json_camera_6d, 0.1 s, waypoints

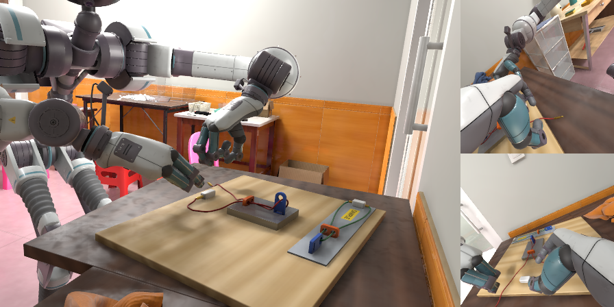R -86 49 735, 52 44 74, 74 20 -64, 22, tips 21 28 154, 23 85 155, 9 54 93. L -25 28 877, -9 97 24, 73 -10 68, 21, tips 24 -30 133, 25 -88 135, 9 -55 93. Base. Camera 1078, 6 -97 -24
{"right": {"position": [-0.086, 0.049, 0.735], "rotation": [0.428, -0.877, 0.217, 0.740, 0.202, -0.641], "gripper": 0.022, "thumb": [0.021, 0.028, 0.154], "index": [0.023, 0.085, 0.155], "middle": [0.009, 0.054, 0.093]}, "left": {"position": [-0.025, 0.028, 0.877], "rotation": [-0.681, -0.233, 0.694, 0.727, -0.100, 0.679], "gripper": 0.021, "thumb": [0.024, -0.030, 0.133], "index": [0.025, -0.088, 0.135], "middle": [0.009, -0.055, 0.093]}, "base": [0.000, 0.000, 0.000]}

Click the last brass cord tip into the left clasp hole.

{"right": {"position": [-0.086, 0.050, 0.734], "rotation": [0.431, -0.873, 0.229, 0.742, 0.198, -0.641], "gripper": 0.015, "thumb": [0.021, 0.030, 0.154], "index": [0.023, 0.083, 0.155], "middle": [0.009, 0.053, 0.093]}, "left": {"position": [-0.026, 0.035, 0.878], "rotation": [-0.630, -0.226, 0.743, 0.774, -0.106, 0.624], "gripper": 0.012, "thumb": [0.024, -0.034, 0.133], "index": [0.026, -0.078, 0.135], "middle": [0.009, -0.055, 0.093]}, "base": [0.000, 0.000, 0.000]}
